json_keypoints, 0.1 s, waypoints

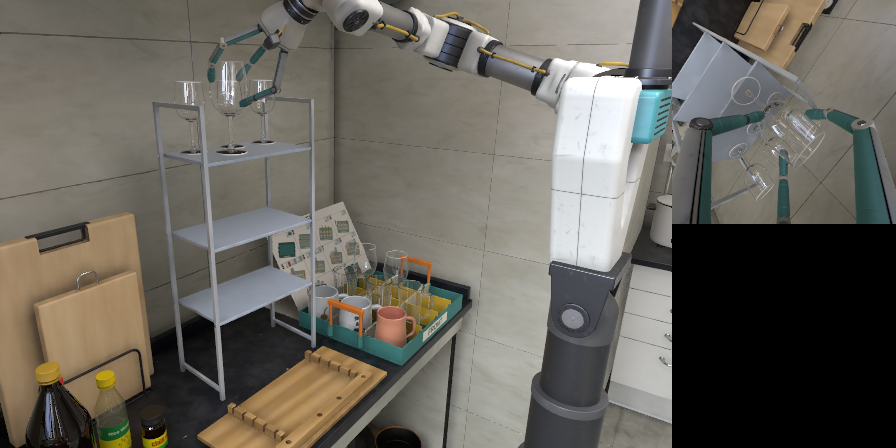R 667 161 705, 76 12 -64, 63 9 77, 72, tips 0 -40 199, 38 21 199, -39 21 200. Base. Camera -143 823 746, 60 -74 -31, -77 -63 1
{"arm": {"points": [575.4, 146.5, 781.7, 637.7, 156.4, 669.8, 695.7, 165.0, 740.5], "thumb": [0.0, -39.6, 198.8], "index": [37.8, 21.1, 199.4], "middle": [-38.6, 21.2, 199.5]}, "base": [0.0, 0.0, 0.000]}

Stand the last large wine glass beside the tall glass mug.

{"arm": {"points": [494.8, 147.5, 788.6, 561.6, 157.7, 682.2, 610.3, 165.0, 741.3], "thumb": [0.0, -30.9, 197.5], "index": [21.8, 15.1, 197.4], "middle": [-22.1, 14.7, 197.5]}, "base": [0.0, 0.1, 0.000]}
